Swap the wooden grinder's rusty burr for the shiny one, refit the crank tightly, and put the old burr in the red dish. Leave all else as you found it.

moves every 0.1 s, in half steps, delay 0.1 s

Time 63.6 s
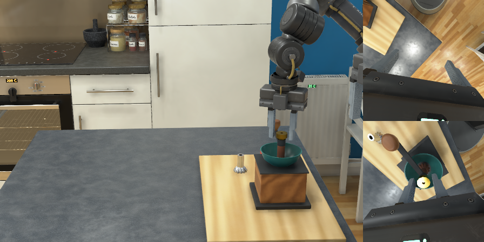C520 R558634586500600500592500461040e580540641 L586594498500600500543500410110e657515482

hold
hold
hold
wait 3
R500500500500466500500
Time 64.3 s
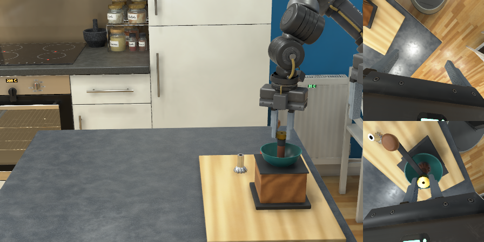C520 R558633586500600500592500461026e580540641 L586594498500600500543500410110e657515482

R500500500501430502500
R500500500501404502500
R500500500501390502500
R500500500501384502500e499500498
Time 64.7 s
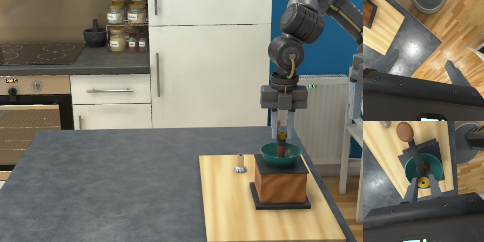C520 R558633586500600499599500512026e580539641 L586594498500600500543500410110e657515482

R502500499501380502500
R502500499501382502500
R502500499500380503500
R502500499500380503500e501500502
